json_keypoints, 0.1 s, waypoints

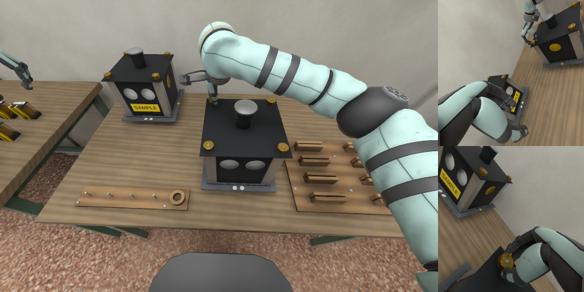R 588 37 995, 0 0 -100, 99 13 0, 13, tips 6 26 104, 19 53 105, 4 51 105. L 437 423 1123, 0 0 -100, -82 57 0, 34, tips 13 -16 104, 18 -63 105, 3 -63 105. Base. Head 2 42. Camera 176 5 1300, 60 2 -80, 3 -100 0
{"right": {"points": [587.5, 37.4, 1115.4, 571.2, 35.2, 995.4, 604.4, 39.5, 995.5], "thumb": [6.4, 25.6, 103.6], "index": [18.9, 52.8, 105.3], "middle": [3.7, 50.5, 105.4]}, "left": {"points": [437.5, 423.3, 1242.6, 415.1, 438.7, 1122.6, 459.5, 408.0, 1122.5], "thumb": [13.0, -16.1, 104.3], "index": [17.8, -62.7, 105.2], "middle": [3.3, -62.7, 105.1]}, "base": [0.0, 0.0, 0.000], "head": [0.033, 0.730]}

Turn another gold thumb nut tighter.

{"right": {"points": [587.9, 38.8, 1115.7, 577.6, 38.2, 995.7, 598.3, 38.9, 995.7], "thumb": [19.5, 44.6, 97.5], "index": [16.6, 39.5, 100.2], "middle": [3.4, 42.5, 101.5]}, "left": {"points": [437.1, 422.9, 1242.8, 414.7, 438.6, 1122.8, 459.3, 407.1, 1122.8], "thumb": [13.6, -16.1, 104.1], "index": [18.5, -63.5, 104.9], "middle": [3.4, -63.7, 105.2]}, "base": [0.0, 0.1, 0.000], "head": [0.035, 0.729]}
